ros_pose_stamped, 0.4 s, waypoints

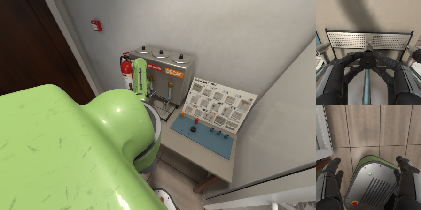R 224 -234 436, -3 -15 -99, -89 -45 9, 126, tips 18 -74 147, 18 74 147, -18 74 147, -18 -74 147. L 354 690 935, 16 7 -99, -46 89 -2, 23, tips 19 18 146, 18 -20 146, -18 -17 146, -18 16 146. Base. Head 58 46. Camera 74 71 1499, 37 59 -72, 85 -53 0
right_pose: {position: {x: 0.2242, y: -0.2338, z: 0.4359}, orientation: {x: 0.851, y: -0.520, z: 0.027, w: 0.071}}
right_gripper: {position: 0.1261}
right_thumb: {thumb_x: 0.0184, thumb_y: -0.0739, thumb_z: 0.1466}
right_index: {index_x: 0.0184, index_y: 0.0738, index_z: 0.1467}
right_middle: {middle_x: -0.0184, middle_y: 0.0738, middle_z: 0.1467}
right_ring: {ring_x: -0.0184, ring_y: -0.0737, ring_z: 0.1467}
left_pose: {position: {x: 0.3538, y: 0.6899, z: 0.9349}, orientation: {x: -0.239, y: 0.967, z: 0.013, w: 0.085}}
left_gripper: {position: 0.0227}
left_thumb: {thumb_x: 0.0189, thumb_y: 0.0183, thumb_z: 0.1461}
left_index: {index_x: 0.0184, index_y: -0.0203, index_z: 0.1462}
left_middle: {middle_x: -0.0184, middle_y: -0.0172, middle_z: 0.1457}
left_ring: {ring_x: -0.0184, ring_y: 0.0158, ring_z: 0.1458}
base: {forward: 0.0000, left: 0.0000, turn_left: 0.000}
head: {pan: 1.017, tilt: 0.797}

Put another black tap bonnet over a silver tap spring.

right_pose: {position: {x: 0.2242, y: -0.2340, z: 0.4358}, orientation: {x: 0.851, y: -0.520, z: 0.027, w: 0.071}}
right_thumb: {thumb_x: 0.0184, thumb_y: -0.0738, thumb_z: 0.1467}
right_index: {index_x: 0.0184, index_y: 0.0736, index_z: 0.1467}
right_middle: {middle_x: -0.0184, middle_y: 0.0736, middle_z: 0.1467}
right_ring: {ring_x: -0.0184, ring_y: -0.0736, ring_z: 0.1467}
left_pose: {position: {x: 0.3541, y: 0.6894, z: 0.9175}, orientation: {x: -0.239, y: 0.967, z: 0.014, w: 0.086}}
left_gripper: {position: 0.0078}
left_thumb: {thumb_x: 0.0182, thumb_y: 0.0053, thumb_z: 0.1411}
left_index: {index_x: 0.0184, index_y: -0.0007, index_z: 0.1383}
left_middle: {middle_x: -0.0184, middle_y: -0.0008, middle_z: 0.1392}
left_ring: {ring_x: -0.0184, ring_y: -0.0001, ring_z: 0.1398}
base: {forward: -0.0001, left: 0.0001, turn_left: 0.000}
